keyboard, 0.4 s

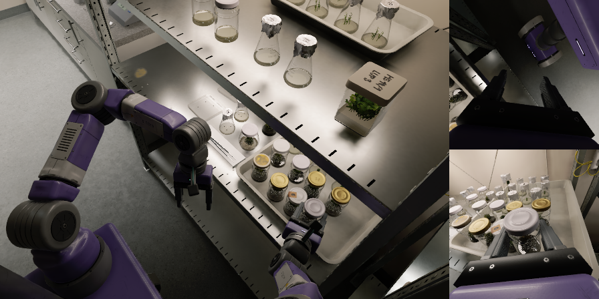R 261 830 399, 48 32 82, 86 1 -51, 60. L -79 762 398, -3 96 -28, -99 0 10, 70. Camera 952, 0 79 61, 100 -1 0

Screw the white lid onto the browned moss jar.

R> d20 f34 w3 e2 x10
